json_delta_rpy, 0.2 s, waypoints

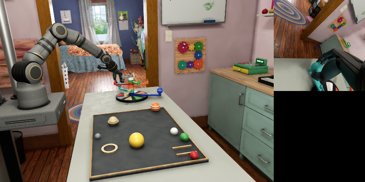R 495 357 59, 4 -7 -100, 73 69 -2, 28, tips 12 19 104, 17 59 105, 3 59 105. Base. Camera 403 -1028 421, 14 95 -29, 99 -17 -5

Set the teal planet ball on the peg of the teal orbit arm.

{"arm": {"position": {"x": -1.7, "y": -0.2, "z": 4.1}, "rotation": {"roll": 0.7, "pitch": 0.8, "yaw": 0.0}, "grip": 0.16, "thumb": {"thumb_x": 3.0, "thumb_y": 20.1, "thumb_z": -5.4}, "index": {"index_x": -0.1, "index_y": -14.3, "index_z": -3.8}, "middle": {"middle_x": 0.9, "middle_y": -6.6, "middle_z": -1.8}}, "base": {"forward": -0.2, "left": 0.1, "turn_left": 0.0}}
